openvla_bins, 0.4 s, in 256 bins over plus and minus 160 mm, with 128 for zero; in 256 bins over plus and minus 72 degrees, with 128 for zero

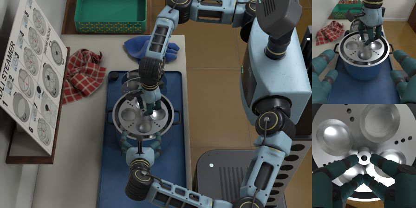R -27 15 1610, -4 60 80, -50 -70 50, 14, tips 18 -14 130, 19 16 131, -19 3 130, -19 -6 130. L -47 114 1401, 0 -49 87, 100 0 0, 90, tips 19 53 131, 19 -53 131, -19 -53 131, -19 53 131. Base. Camera 1503, 0 -57 -82

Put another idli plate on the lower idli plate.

128 151 161 128 128 128 0 128 128 128 128 128 128 128 128 128 128 128 128 128 128 128 128 128 128 205 128 128 128 128 128 128 128 128 128 128 128 128 128 128 128
